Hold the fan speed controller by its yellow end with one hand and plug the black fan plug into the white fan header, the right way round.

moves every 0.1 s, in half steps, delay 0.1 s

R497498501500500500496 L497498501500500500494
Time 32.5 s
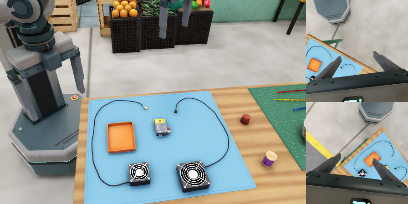C543 R442610367500600500567500574128e357554367 L525611473500600500567500574128e511556556

R504502505502512501500 L497502496502494501500
R516508512504530505494 L496508486506484506488
R534516521508552507500 L496516475509470512500
R548524529511572509493 L495526463511460518491
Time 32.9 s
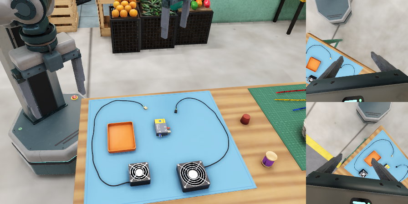C543 R444612369498600502576500564118e361554368 L524612471497600502562500579112e511556552

R558528535514586508500 L497532457512452520500
R563530540515594506494 L494534453513448521490
R564530541516598504500 L493532450511446522500
R567530540518598501494 L493532448510446524490
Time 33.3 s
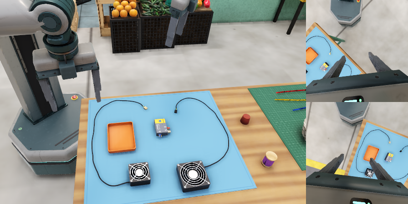C543 R454617374497599511598500521105e371557372 L524618463484598507538500592093e511559541

R568530538519598499500 L491534447507446524500
R571532537518598496493 L493534448504446525490
R572532536517598494500e520526509 L492534445502444524500e488532443
R574532537518600492494 L494534446501444526491e487532445
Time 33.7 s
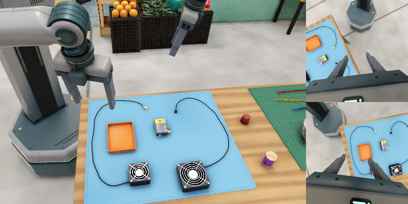C543 R464621379505598520596500474092e375560374 L524623456470595504513500599073e509563533

R574532537516600488500 L495534444500444525500
R573532534515598485494 L495534444497446526490
R573532529513598485500 L496534442494446527500
R571532528512598482493 L496536442493446526490
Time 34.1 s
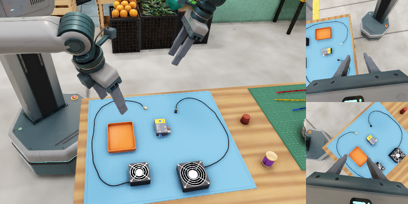C543 R476627385522595520569500427080e376564374 L523628447457590493482500598054e508568526

R572534527509598480500 L498536442491446525500
R570534526507598479494 L498536442489444524490
R570534523505598480500 L498534442487444523500
R566532521503596479500 L501536445486446522500
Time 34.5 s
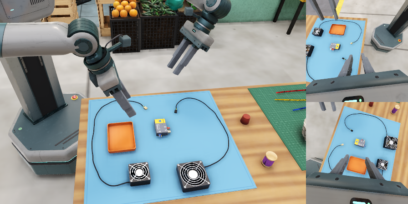C543 R488633389539592508521499402067e376566374 L523634437450583475454499589034e507576525

R564532520500596479497 L503534446484446521496
R561532518497594480500 L504536447482448520500e503552536
R559534517493596480500 L504534447480446519500
R556536515490596481500 L506536448480446516500
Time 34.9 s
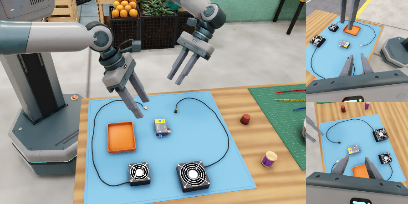C543 R499639392546587482463500407064e387567381 L524641427452573451428499569030e508586532

R553540516487598482500 L506538448478446515500
R549542514486600483500e625538620 L508540449476444514500
R543544513485598487500 L508542454475446511500e496558553
R535542511484592488500 L508540461476450510500e491558548
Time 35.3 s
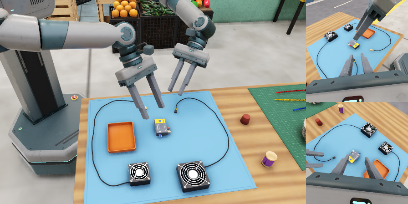C543 R508647394535581454421500439064e406572398 L525648419465562430411499545030e508596541

R526540510483584490500 L507536467477454508500e490546543
R513540510485574494500 L505534475479460504500e490546534
R503536506487562495500 L504530484482466504500
R497524505490542497500 L503518490487476502500
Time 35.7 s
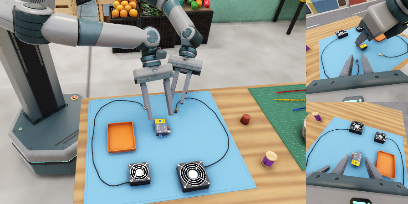C543 R513653395517577438404500473064e418578416 L527654415479554418403500525030e508601546

R494514503494524499500
hold
hold
R494498499
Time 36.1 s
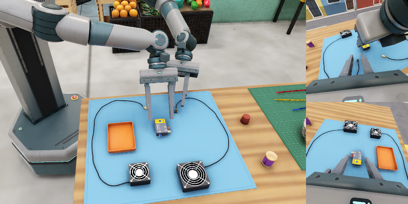C543 R513655396509574434401500487064e424584430 L527655414485550415401500517030e507603549

L497498501
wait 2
R493496501 L496496500
R491494500
R491494500 L493496501
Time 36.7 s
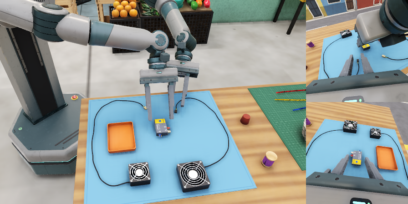C543 R512655396509574434401500487064e424584430 L527656414485550415401500517030e507604550

hold
L496496500
hold
hold
R496508500 L498506499
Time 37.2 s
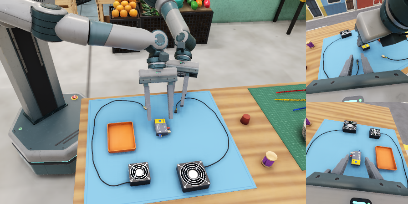C543 R512655396508574434401500487064e424584429 L527655414485550415401500517030e507603550

R497520501500500500495 L498518499500498500495
R497528501 L498526499
R497528501501500498494 L498526499501500498495
R496524500 L498518499
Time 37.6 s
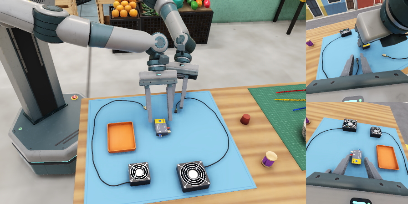C543 R512659396508574434401500487054e424586431 L528659414486550415401500516020e506606549

R496518500 L498514499
L497508501500500500500
R496504500 L497504501
hold
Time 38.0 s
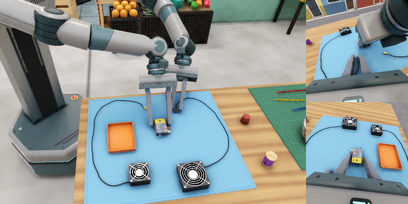C543 R512661395509575434401500487054e424588431 L528661414485550415401500517020e506607548

hold
hold
R496498500500500500460 L496496500500500500480
R496498500500500500460
R495498502500500500461 L497498501
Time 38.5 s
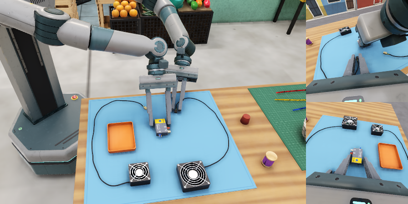C543 R512662395509575434401500487039e424588431 L527661414485550415401500517009e506607548

hold
hold
hold
R498494499500486500500 L497490498500502500500
R499488497500472500500 L496484495501504498500
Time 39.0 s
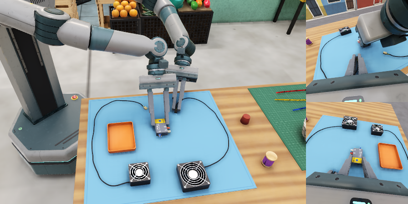C543 R512662396510574434401500486039e424588430 L527661414485550415401500517009e506607548

R497486494500454500500 L492478489501508498500
R493484492500440500500 L487478482501510498500
R491488492502432501500 L486482476500512500500
R490490494502428501500 L486488472498512499500
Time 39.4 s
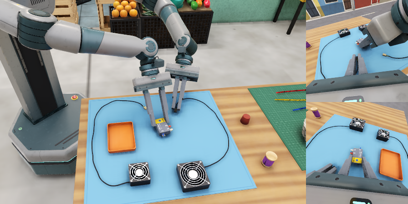C543 R512660394528574439409500458039e415582412 L527658411481551416402500522009e506607545

R487496495502426501500 L484492468498514499500
R486498497503424499500 L484498468498514499500
R485502498501424498500 L484500468500514500500
R487504499501426498500 L484504468500512500500
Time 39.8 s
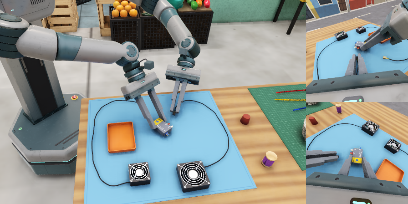C543 R511660394550574455433500426039e403578395 L525658406475550417404501529009e504608538

R490506501501436498500 L484504468500512500500
R494508503500450500500 L483506470500512500500
R496506503500468500500 L484504475500510500500
L486502481500508500500
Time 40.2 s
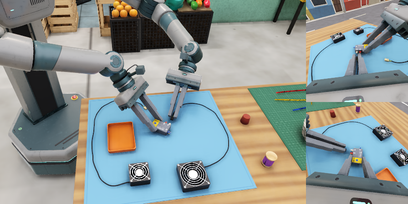C543 R510661394561574472458500409039e394578387 L522659401469550419407500536009e501609529

hold
L494500494
hold
hold
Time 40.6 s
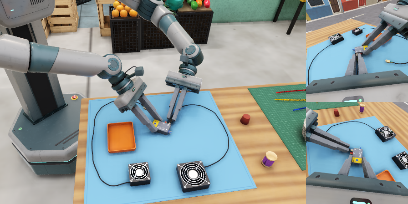C543 R510662394562574474461500408039e394578386 L522660400467550420407500538009e501610527

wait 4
R499498502
hold
hold
L496498500500504500500
L496498500500506500500
L494498499
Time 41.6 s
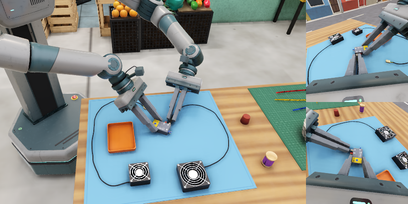C543 R510662394561574474461500408039e394578386 L522660400467550420408500538009e500610525

hold
L497496498
R499500502500498500500 L496496495
L494496494
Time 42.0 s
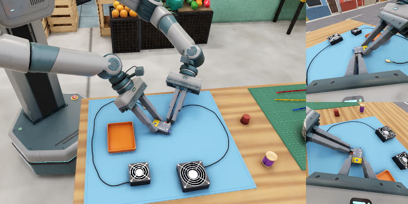C543 R510662394561574474461500408039e394578386 L521660399465550420408500540009e500610524

R500500504 L494498494
R500500504500496500500 L493498492
R501500507 L491498491
R502500508501494498500 L490498490
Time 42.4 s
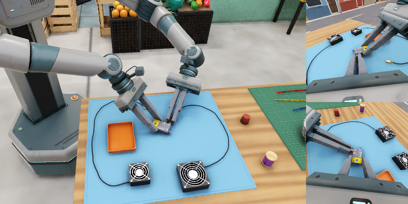C543 R510662394561574474461500408039e394578386 L521660399465550421408500540009e500609523

R503500511 L491498488497500501500
R502500513501492498500 L490498485
R504500514 L488498484
R505500516503490499500 L486498483
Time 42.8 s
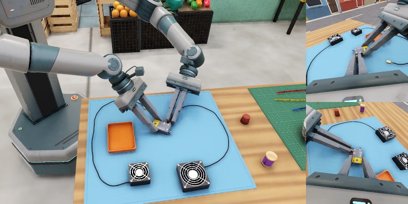C543 R510662394562574474462499408039e394578386 L521660398465550421408500540009e499610523

hold
L488498484
hold
hold
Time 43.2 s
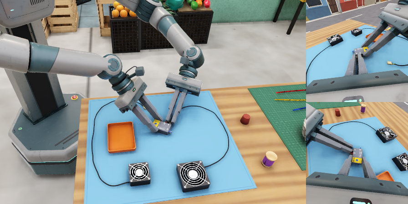C543 R510662394562574475463499407039e394578386 L521660397466550420408500540009e499610522

hold
R500500512503496499500 L491498492
R500500509503498499500 L491498495
R497500505503500499500 L492496498500502500500
R496500503503502499500 L494496499
R496500500501504498500 L495498502
R495498497 L495498502501500498500
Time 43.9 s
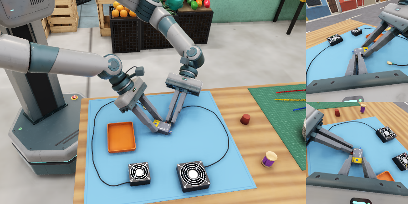C543 R510662394562574475462500407039e394578386 L521660397465550421408500540009e499609522

hold
R497500498500502500500
L496498503
hold
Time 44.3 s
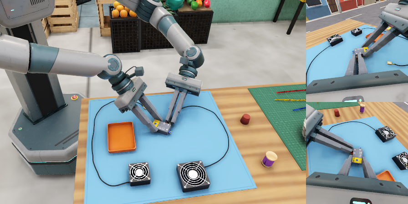C543 R510662394562574474461500408039e393578386 L520660397466550421408500540009e499609522

hold
L496498503500500500510
hold
hold
hold
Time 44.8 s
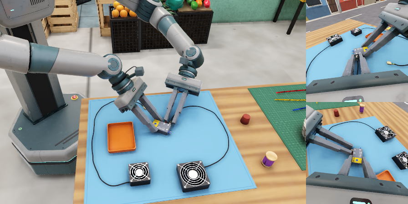C543 R510662394562574474461500408039e394578386 L520660397466550421408500540019e499609522

R497500498500500500519 L498486503
L501468507e509480500
L504444514
L504422518
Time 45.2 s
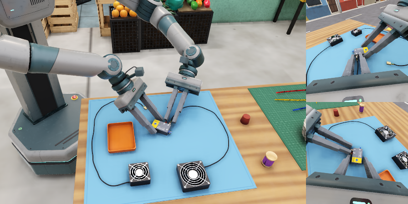C543 R510662393561575474461500408058e394578386 L521659398466550421408500540019e500609523

R494484503 L505408524
R484460507e497474494 L505400524
R473430512e484448484 L506406522e522448522
R459404516e473430478 L504420518e516458512
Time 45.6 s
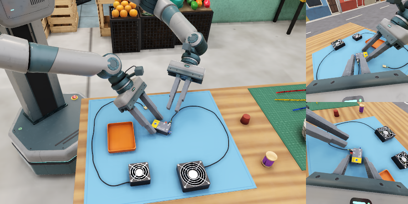C543 R509659394562574474461500408058e392575385 L522644401466550421408501540019e505600531

R455394519e467424477 L501440514
R459404516
R470430513
hold
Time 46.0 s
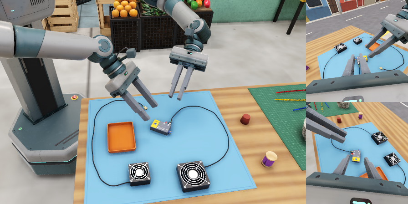C543 R503644397562574474461500408058e387564381 L523635403466550421408500540019e507596533

R491482504 L497496501
hold
hold
hold
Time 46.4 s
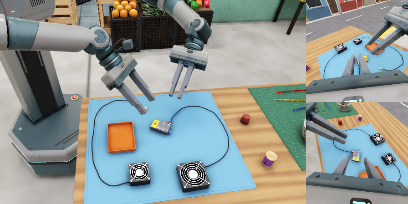C543 R502640397562574474461500408058e387562381 L523635403466550421408500540019e507596533

hold
L497498501
hold
hold
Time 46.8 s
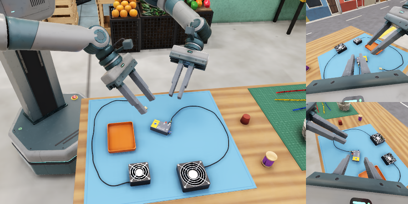C543 R501640397561574474461500408058e387562381 L523635403466550421408500540019e507596533

hold
hold
hold
hold
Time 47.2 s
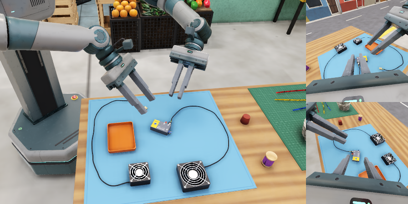C543 R501640397561574474461500408058e387562381 L523635403466550421408500540019e507596533

done
